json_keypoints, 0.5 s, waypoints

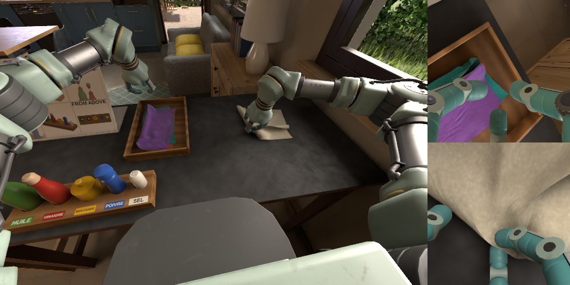R 555 -256 24, 26 2 -97, -96 -10 -26, 34, tips 0 -58 147, 6 1 145, -9 5 147. L 745 166 143, 51 3 -86, 86 -3 50, 26, tips 0 21 147, 18 -11 147, -18 -11 147. Base. Head -10 48. Camera 104 -15 478, 65 -12 -75, -17 -98 0
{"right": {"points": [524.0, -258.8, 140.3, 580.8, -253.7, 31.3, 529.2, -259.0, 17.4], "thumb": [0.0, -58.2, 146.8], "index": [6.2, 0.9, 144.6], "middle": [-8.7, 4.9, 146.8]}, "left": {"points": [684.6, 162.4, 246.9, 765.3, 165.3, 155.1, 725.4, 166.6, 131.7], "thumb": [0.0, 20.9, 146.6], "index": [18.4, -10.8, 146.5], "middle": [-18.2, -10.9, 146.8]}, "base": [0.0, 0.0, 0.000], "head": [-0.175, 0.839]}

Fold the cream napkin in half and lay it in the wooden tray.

{"right": {"points": [519.0, -251.0, 139.6, 568.6, -245.8, 28.7, 531.1, -250.2, 18.6], "thumb": [0.0, -58.0, 146.8], "index": [3.9, 2.3, 144.1], "middle": [-3.4, 2.3, 144.0]}, "left": {"points": [684.8, 162.5, 246.8, 765.5, 165.2, 155.1, 725.4, 166.5, 131.6], "index": [19.2, -11.0, 146.7], "middle": [-19.0, -11.2, 146.5]}, "base": [0.1, 0.1, 0.000], "head": [-0.176, 0.839]}
